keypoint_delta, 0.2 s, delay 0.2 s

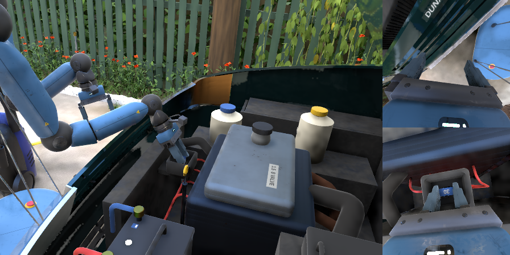R 9 622 991, 54 83 -16, -29 0 -96, 33. L -323 558 1145, 29 95 -8, -91 25 -32, 94. Camera 978, 3 45 89, 100 -7 0

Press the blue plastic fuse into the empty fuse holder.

R500499500503501511497501490 L499500500
